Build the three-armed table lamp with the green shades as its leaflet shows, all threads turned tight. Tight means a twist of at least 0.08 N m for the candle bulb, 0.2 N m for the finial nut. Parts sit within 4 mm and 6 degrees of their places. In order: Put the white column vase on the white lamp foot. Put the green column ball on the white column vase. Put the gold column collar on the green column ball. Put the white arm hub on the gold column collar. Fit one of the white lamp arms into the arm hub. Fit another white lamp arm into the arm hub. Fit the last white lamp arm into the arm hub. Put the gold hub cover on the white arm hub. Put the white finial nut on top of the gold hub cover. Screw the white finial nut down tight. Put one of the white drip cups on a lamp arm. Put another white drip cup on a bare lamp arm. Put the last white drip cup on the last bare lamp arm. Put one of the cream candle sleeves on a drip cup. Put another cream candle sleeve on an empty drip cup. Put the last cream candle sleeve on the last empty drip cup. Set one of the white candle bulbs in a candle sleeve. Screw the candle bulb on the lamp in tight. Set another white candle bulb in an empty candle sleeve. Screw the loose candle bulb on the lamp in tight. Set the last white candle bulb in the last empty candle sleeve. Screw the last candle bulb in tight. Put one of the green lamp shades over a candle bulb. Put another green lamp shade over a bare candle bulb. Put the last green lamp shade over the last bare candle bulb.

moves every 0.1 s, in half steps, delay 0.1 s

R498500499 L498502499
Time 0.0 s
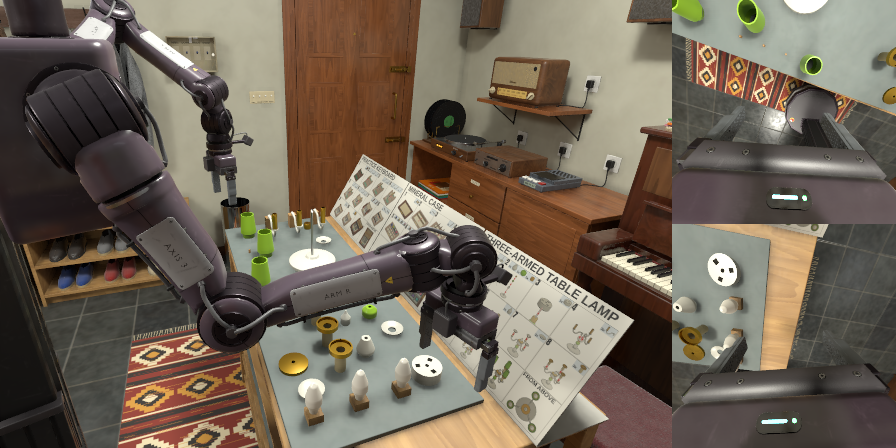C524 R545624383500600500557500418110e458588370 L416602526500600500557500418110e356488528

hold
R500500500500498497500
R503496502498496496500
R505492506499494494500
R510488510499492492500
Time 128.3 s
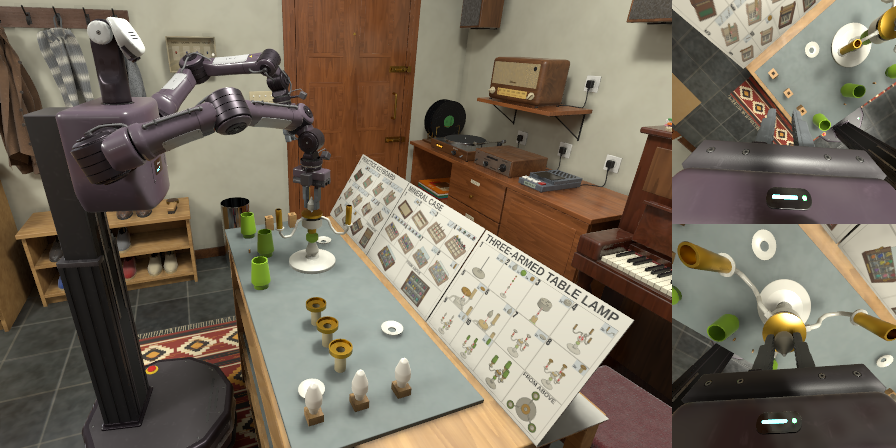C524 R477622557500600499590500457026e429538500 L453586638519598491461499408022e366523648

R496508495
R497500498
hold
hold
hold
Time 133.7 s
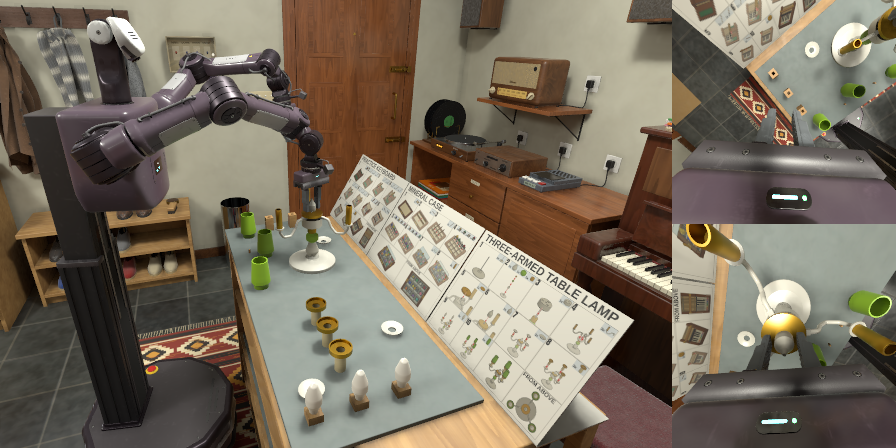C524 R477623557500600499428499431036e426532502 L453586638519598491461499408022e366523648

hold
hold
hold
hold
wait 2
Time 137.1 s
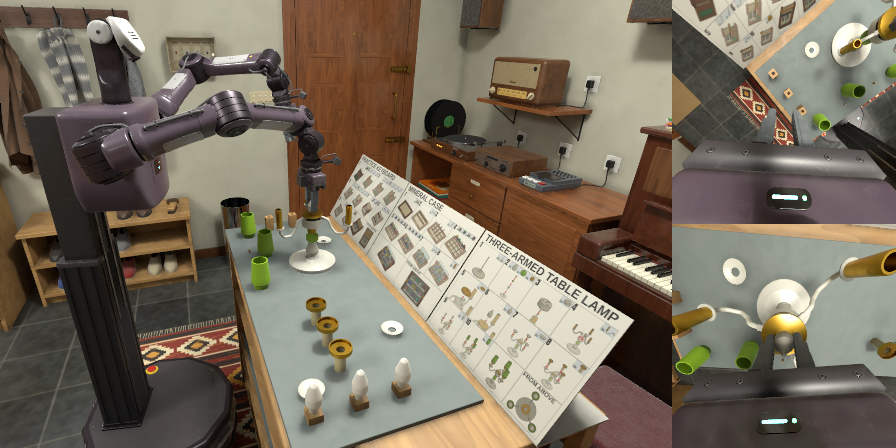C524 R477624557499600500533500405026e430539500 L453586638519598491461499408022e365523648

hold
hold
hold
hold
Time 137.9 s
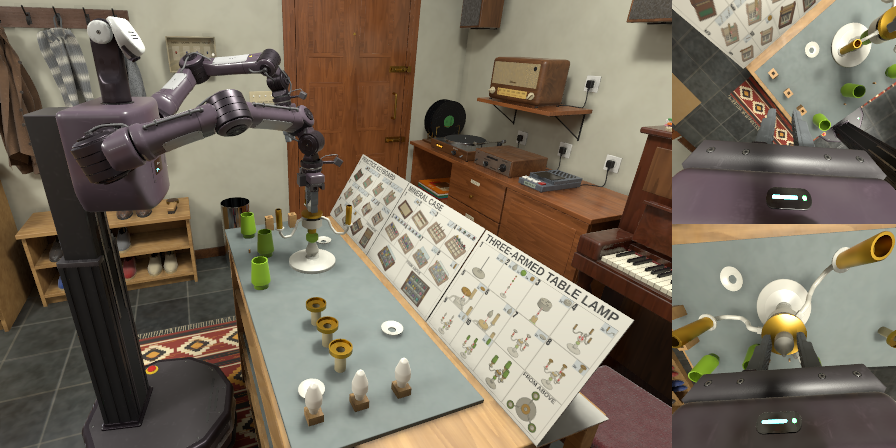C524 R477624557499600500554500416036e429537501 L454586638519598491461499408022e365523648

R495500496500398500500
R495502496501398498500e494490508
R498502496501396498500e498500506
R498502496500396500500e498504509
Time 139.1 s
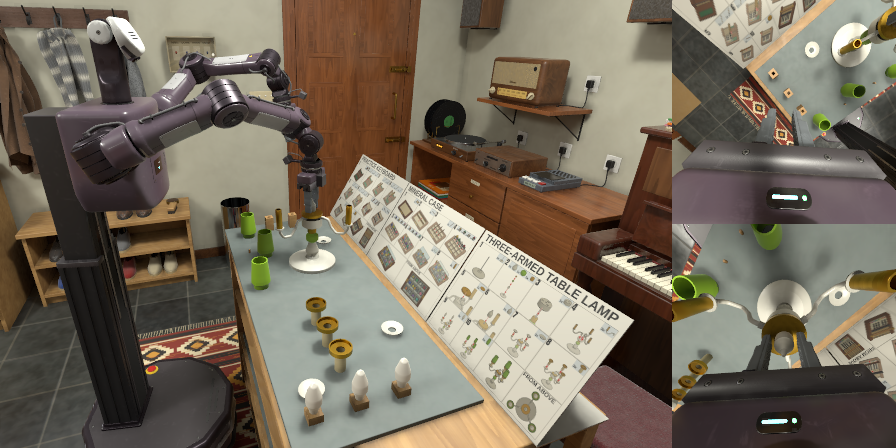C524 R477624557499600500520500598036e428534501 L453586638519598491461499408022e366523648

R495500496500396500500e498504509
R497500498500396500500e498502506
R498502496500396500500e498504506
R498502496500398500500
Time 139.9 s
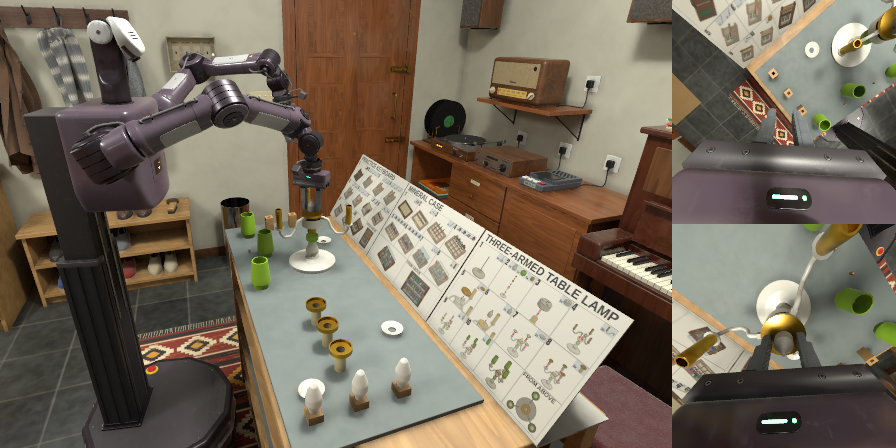C524 R477624557500600500402500520036e428534501 L453586638519598491461499408022e366523648

hold
hold
R497500498501500498464
hold
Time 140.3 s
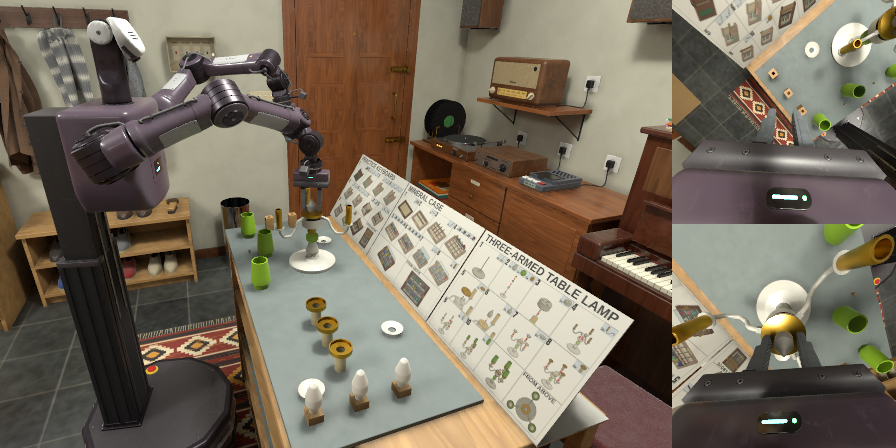C524 R477624557500600500401500511036e427533501 L453586638519598491461499408022e365523648

hold
hold
hold
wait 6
R496502495500508500500
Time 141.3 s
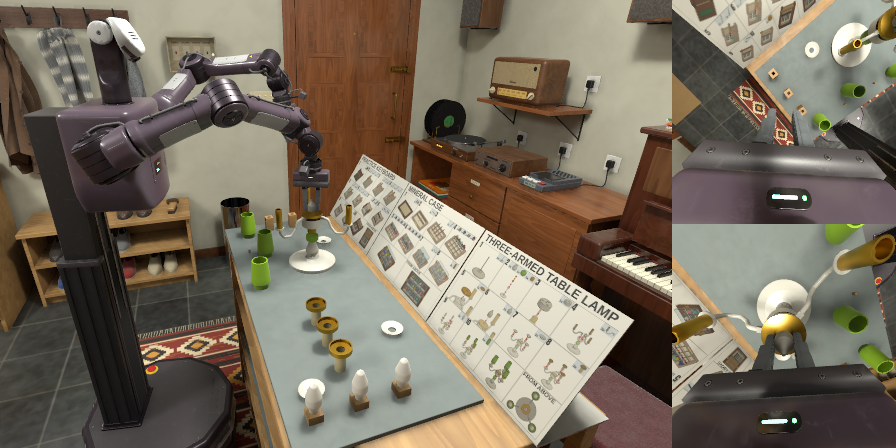C524 R477624557500600500401500511025e427533501 L453586638519598491461499408022e365523648

R498502496500546500500
R497502498500584500500
R495502496500600500500
R495502496500604500500
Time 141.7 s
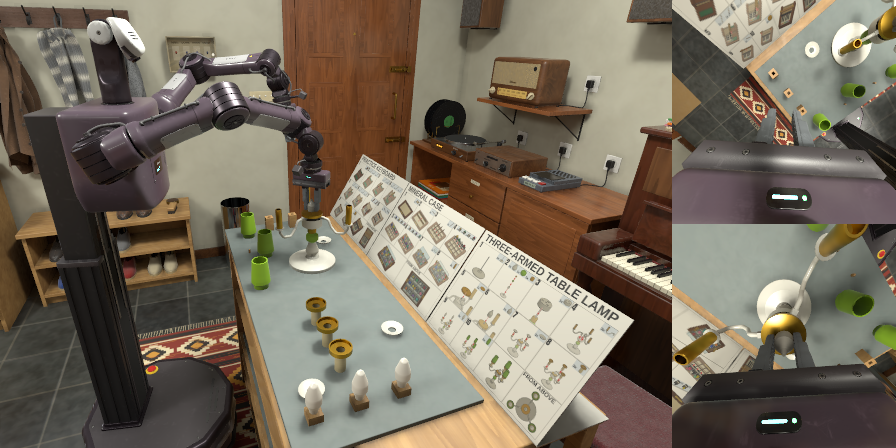C524 R477624557500600500414500551025e429537500 L453586638519598491461499408022e365523648

R495502496500606500500e504518508
R495502496500604500500e499506512
R495502496500604500500e497502510
R495502496500604500500e499506512
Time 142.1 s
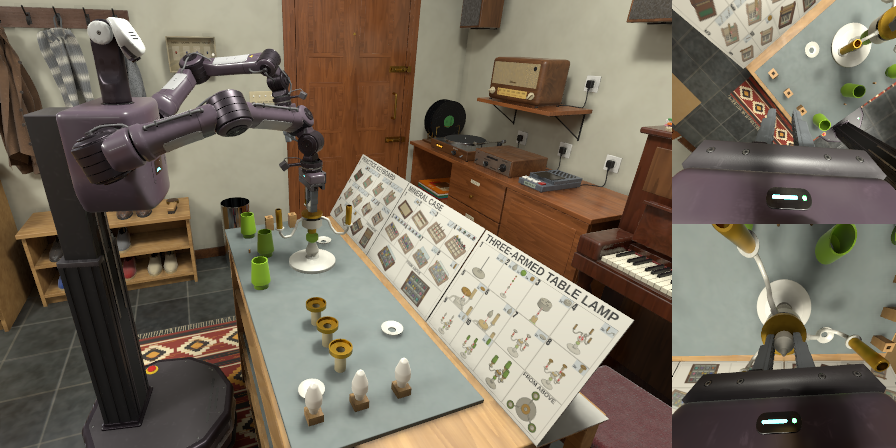C524 R477624557500600500478500597025e430539500 L453586638519598491461499408022e365523648

R497502498500602500500e499506512
R497502498500604500500e496502512
R497502498500604500500e495498513
R497502498500604500500e497502510
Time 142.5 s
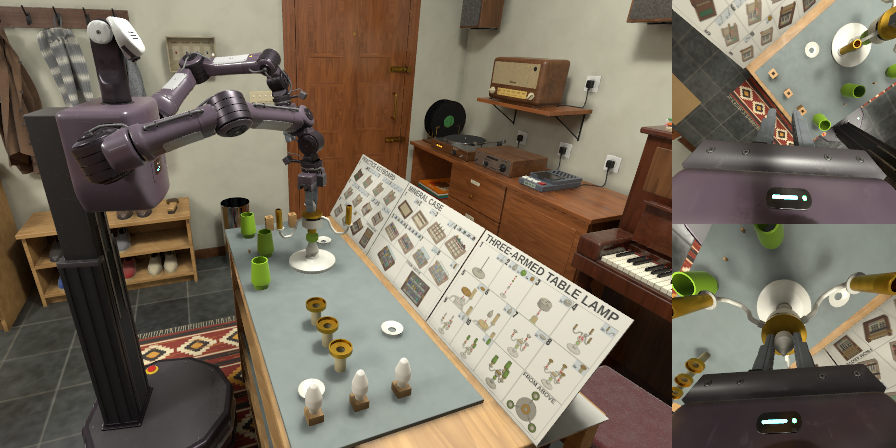C524 R477624557500600500554500584025e430539500 L453586638519598491461499408022e365523648

R497502498500604500500e498504509
R497502498500604500500e499506512
R497502498500604500500e498504509
R497502498500604500500e497502510
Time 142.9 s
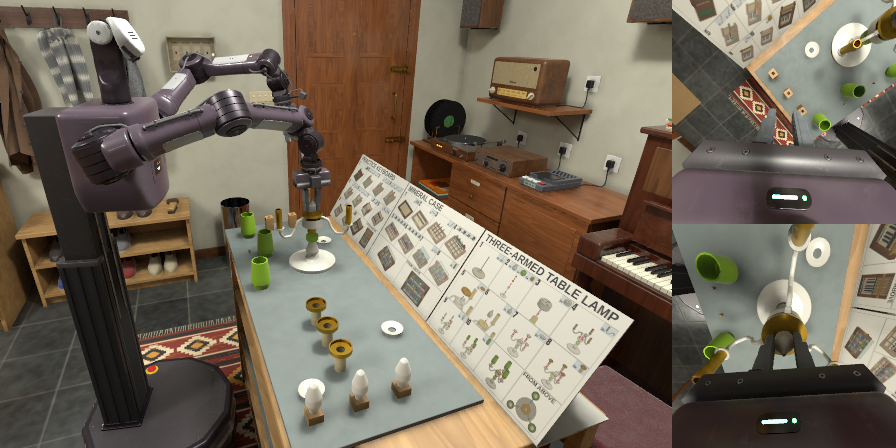C524 R477624557500600500598500520025e430539500 L453586638519598491461499408022e366523648

R497502498500604500500e497502510
R497502498500604500500e497502513
R497502498500604500500e497502513
R497502498500604500500e497502510
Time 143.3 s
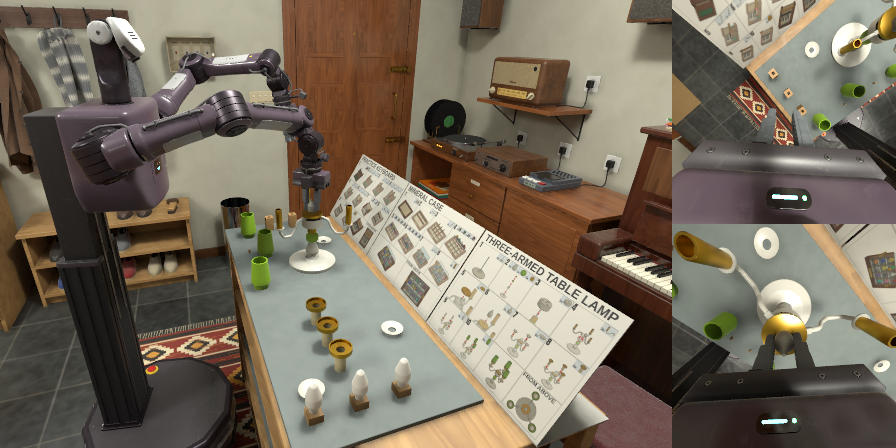C524 R477624557500600500583500444025e430539500 L453586638519598491461500408022e366523648

R497502498500604500500e498506509
R497502498500596500510e498504509
R497502498500560500500
R497502498500522500500
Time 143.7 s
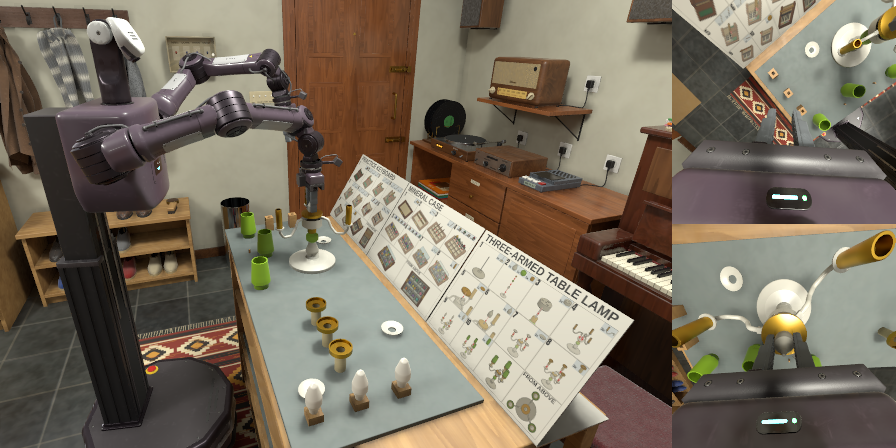C524 R477624557500600500525500403025e430539500 L453586638519598491461499408022e366523648

hold
R498500496
hold
R496500495500492500500
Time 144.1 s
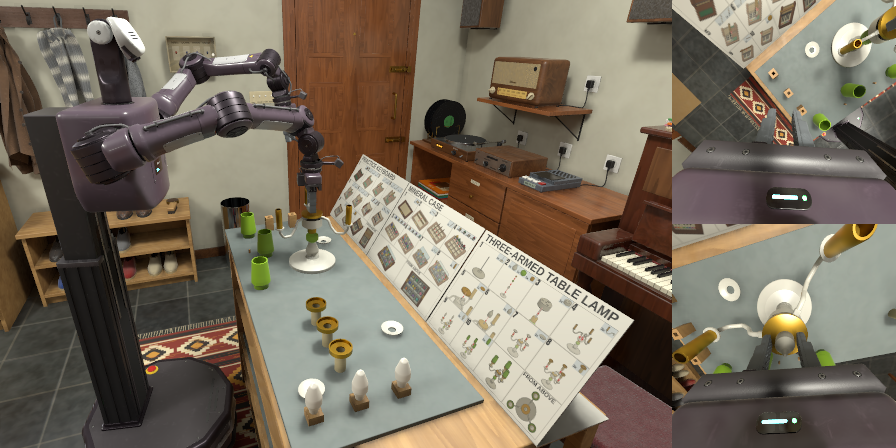C524 R477624557500600500521500402035e430540500 L453586638519598491461499408022e365523648

R496502495500456500500
R497502498500416500500
R497500498500400500500
R497502498500398500500
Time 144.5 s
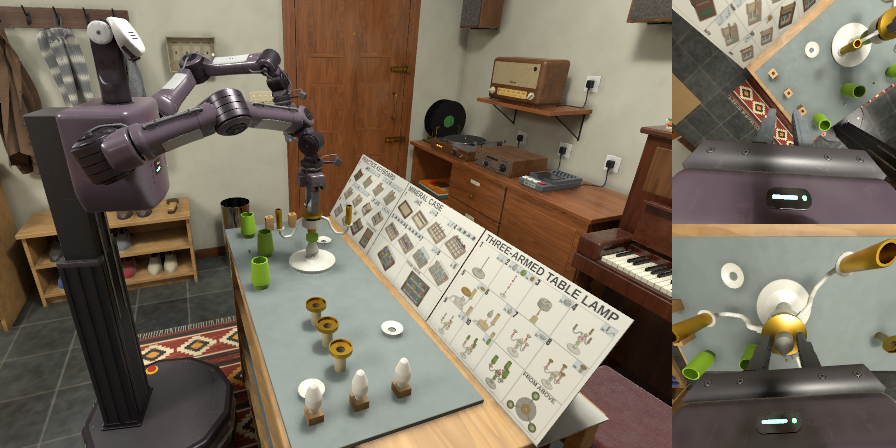C524 R477624557500600500560500420035e429537501 L453586638519598491461499408022e365523648

R498500496500396500500
R495502496500396500500e494492508
R495500496502398501500e499502504
R495502496502398501500e499504504
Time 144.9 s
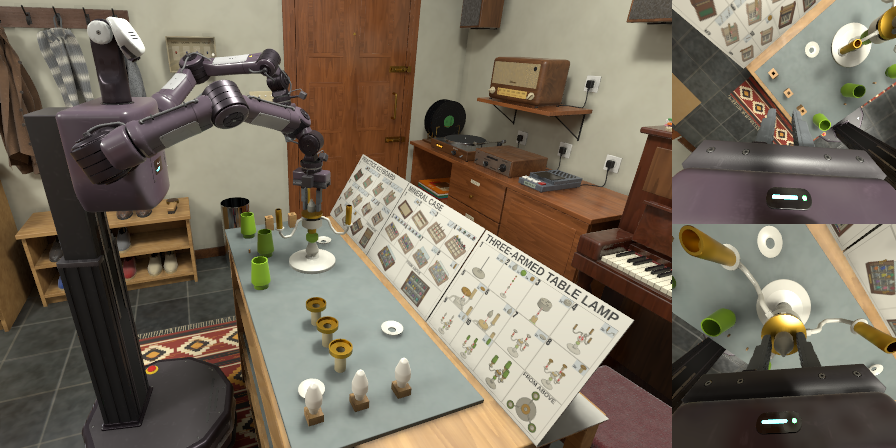C524 R477624557500600500599500486035e428534501 L453586638519598491461499408022e366523648

R498502496500398500500e498504506
R498502496500396500500
R497502498500396500500e497502508
R497500498501398498500e501506506
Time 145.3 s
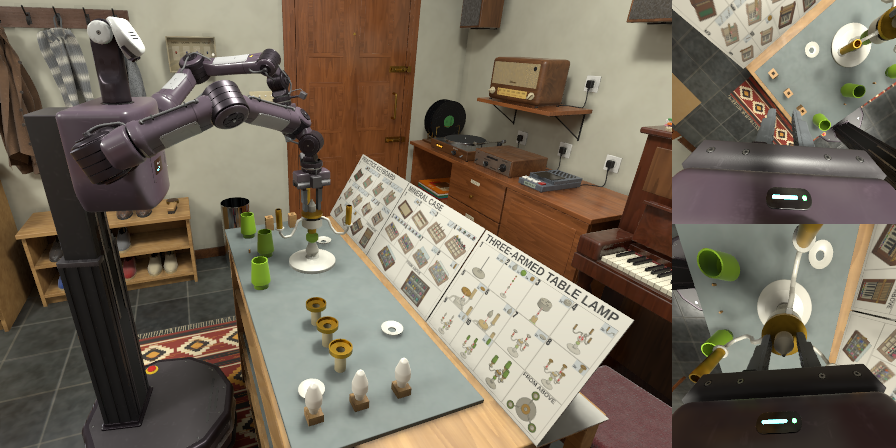C524 R477624557499600499579501561035e427534501 L454586638519598491461499408022e365523648

R498500496500398500500e499506504
R496500495500396500500e498504509
R495502496502396501500e498502509
R497502498502398501500e498502509
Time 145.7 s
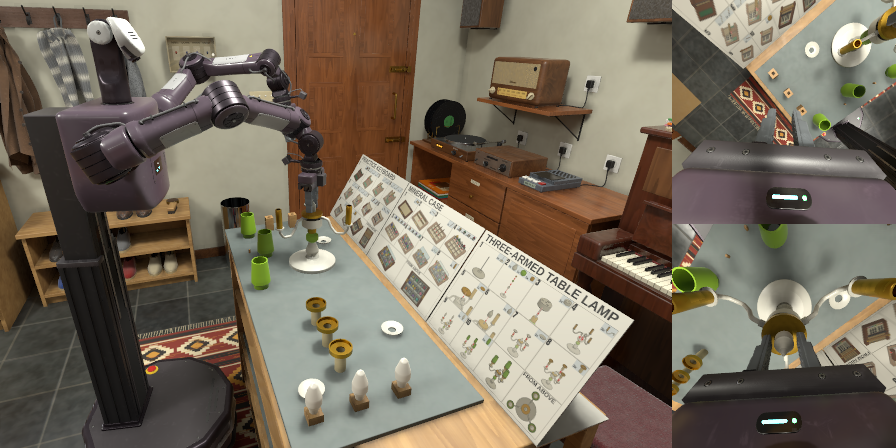C524 R477624557500600500513501599035e428534501 L453586638519598491461499408022e366523648

R497502498500398500500e498504506
R497502498500396500500e497502508
R498500496500396500500e498502506
R498500496500398500500e498502506
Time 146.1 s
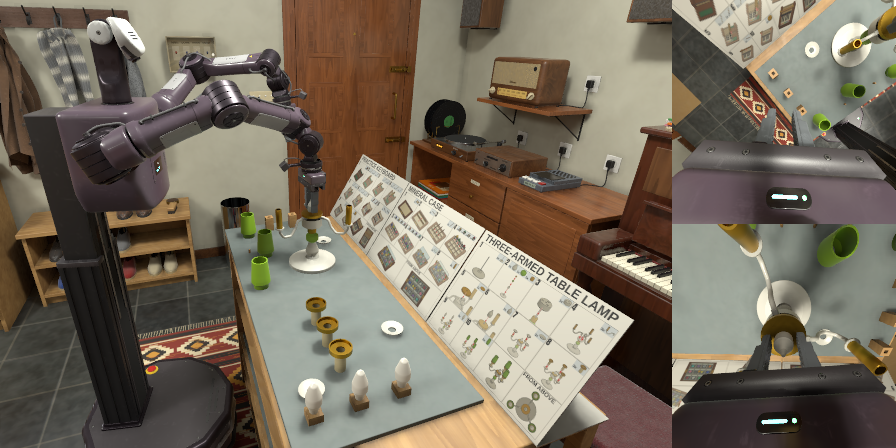C524 R477624557500600499438500579035e428534501 L453586638519598491461499408022e366523648

R497502498502398501500e498502506
R497502498502404501500e499506507
R498500496500440500500
R498502496500480500500
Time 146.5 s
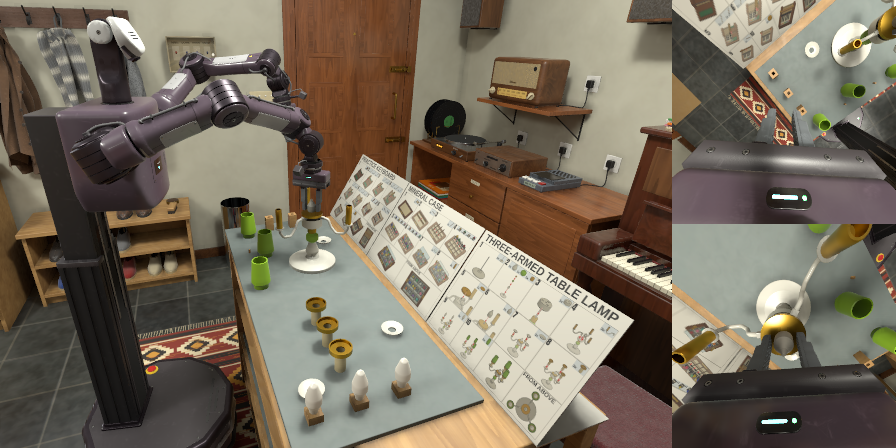C524 R477624557499600500402500519035e428534501 L453586638519598491461499408022e365523648

hold
R497502498500500500464
hold
hold
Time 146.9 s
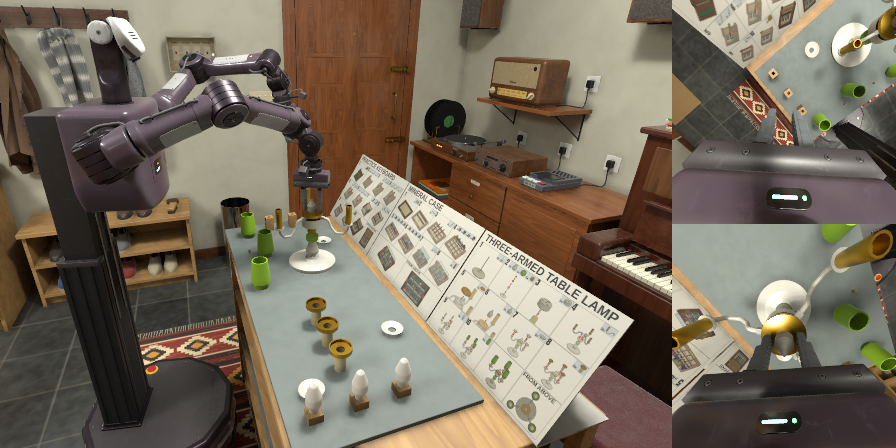C524 R477624557499600499401499514035e427534501 L453586638519598491461499408022e366523648

hold
hold
hold
hold
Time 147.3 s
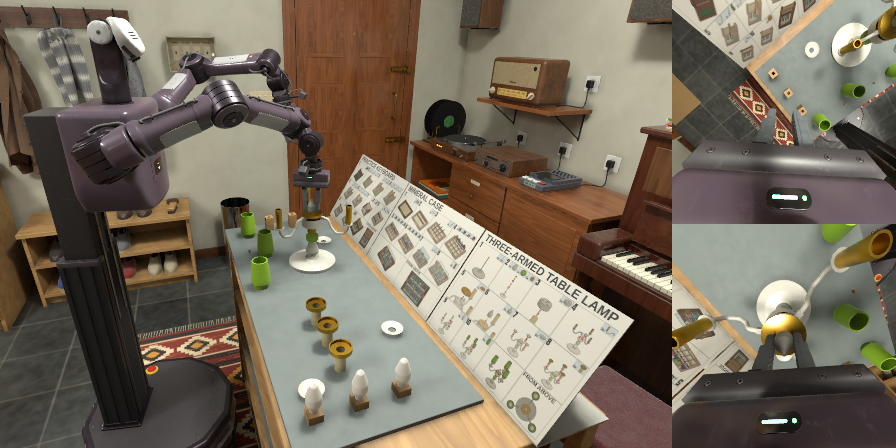C524 R477624557499600499401500515026e427534501 L453586638519598491461499408022e366523648

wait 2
R498502496501508498500
R497502498501544498500
R497502498500584500500
R497502498500600500500
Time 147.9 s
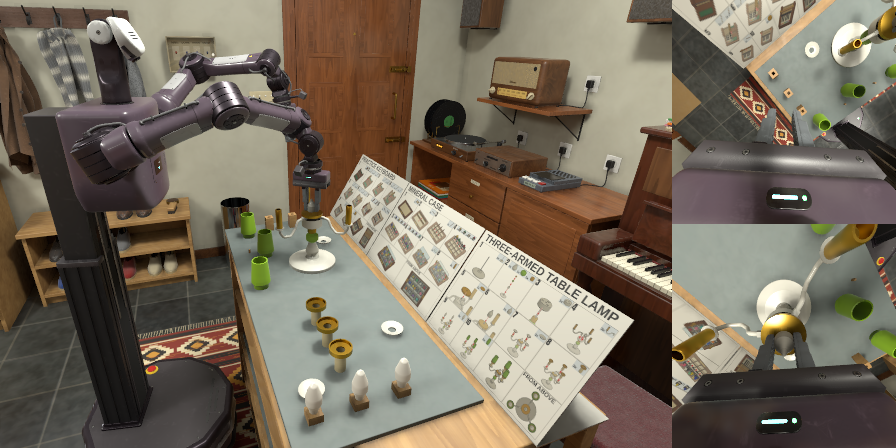C524 R477624557499600500411500546026e429536501 L453586638519598491461499408022e366523648

R495502496500604500500
R495502496500604500500e504516505
R495502496500604500500e498504509
R495502496500604500500e497500510
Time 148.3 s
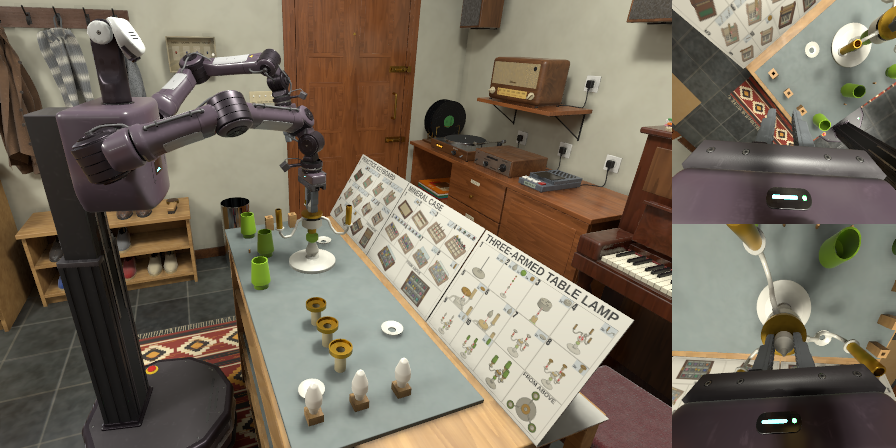C524 R477624557499600500471500596026e430539500 L453586638519598491461499408022e365523648

R495502496498602499500e497502510
R497502498498602499500e497504510
R497502498500604500500e497504510
R497502498500604500500e497504510
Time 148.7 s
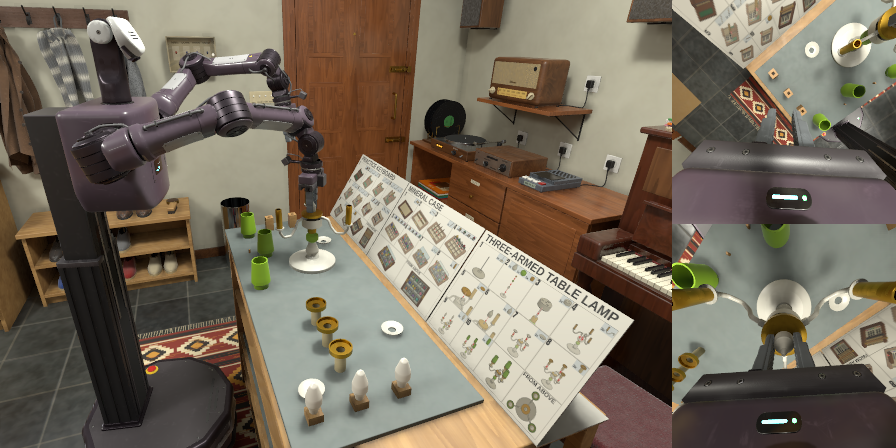C524 R477624557500600500548500588026e430539500 L453586638519598491461499408022e365523648

R497502498500604500500e497502510
R497502498500604500500e496498512
R497502498500604500500e497502513
R497502498500604500500e499506512
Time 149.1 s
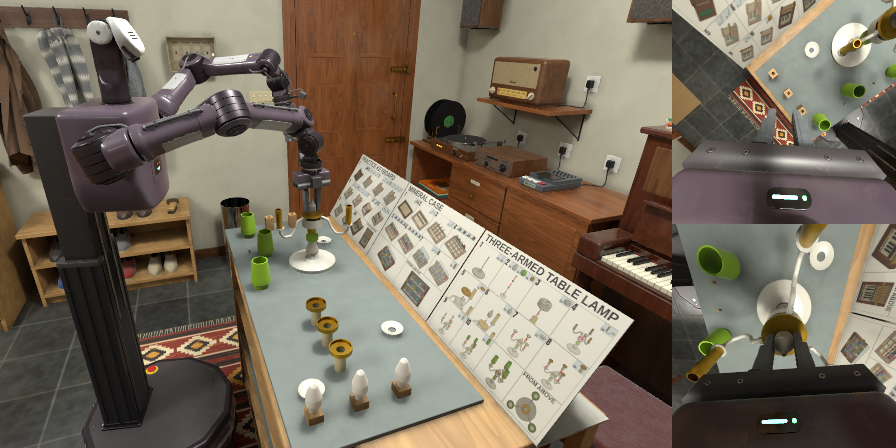C524 R477624557500600500596500528026e430539500 L453586638519598491461499408022e366523648

R497502498500604500500e497502510
R497500498500604500500e497502513
R497500498500602500500e497502513
R497500498500602500500e499506512
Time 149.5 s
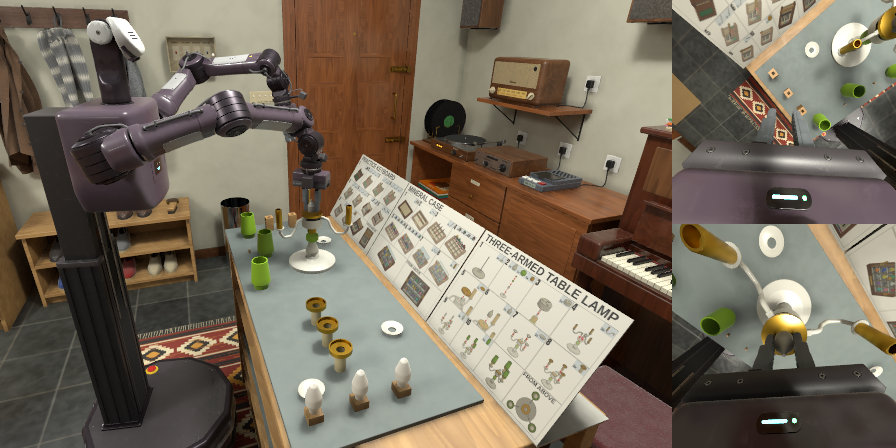C524 R477624557500600500587500451026e430539500 L453586638519598491461499408022e366523648

R497500498500604500500e497502510
R497500498500604500500e497502510
R497500498500596500510e499506512
R497500498500560500500
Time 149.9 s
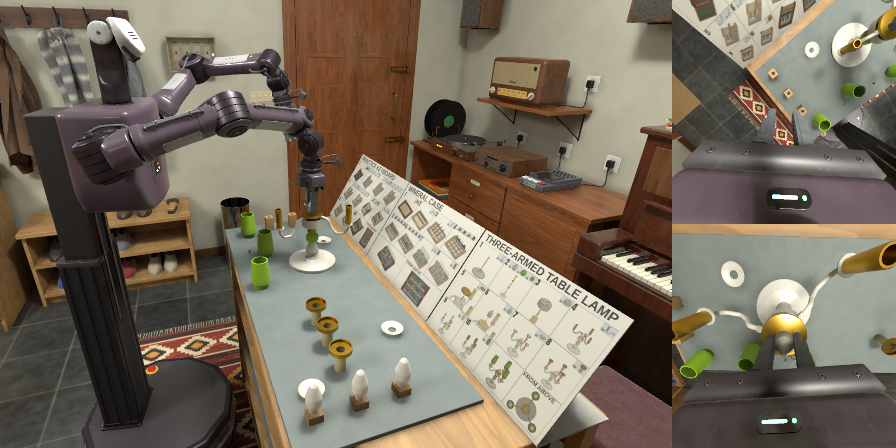C524 R477624557499600500528500404026e430540500 L453586638519598491461499408022e365523648

hold
R497500498500504500500
hold
hold
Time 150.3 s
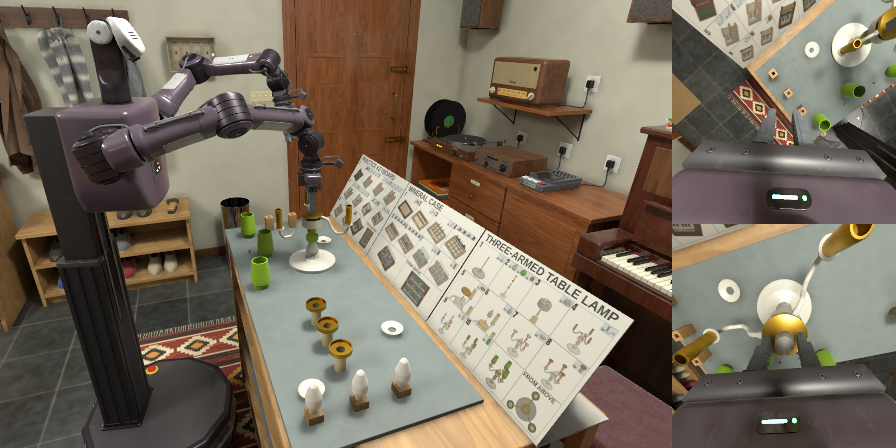C524 R477624557499600500519500402036e430540500 L453586638519598491461499408022e365523648

R496502495500492500500
R496502495500454500500
R498502496500416500500
R497502498501400498500e487476513
